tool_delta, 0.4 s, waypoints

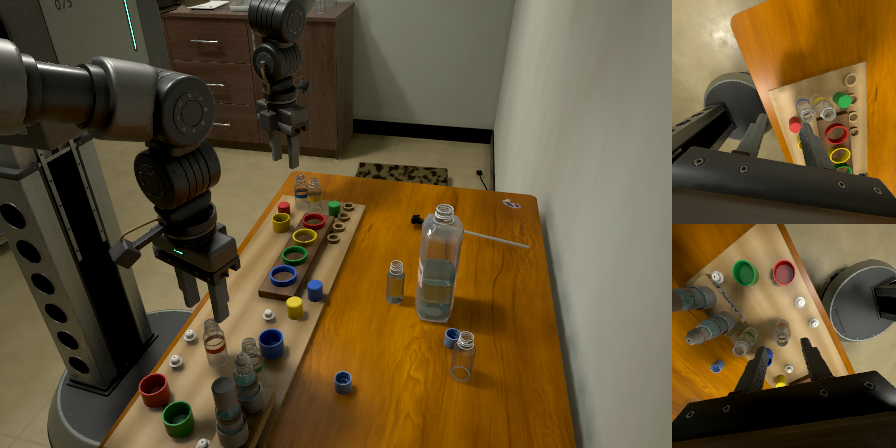R -188 470 516, -1 100 0, -84 -1 55, 46. L -117 469 973, 0 100 0, 70 0 -71, 46. Base. Camera 590, -1 55 84, 100 2 0

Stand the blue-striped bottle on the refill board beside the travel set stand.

R500498539500500500500 L503515500500500546500 B500500500
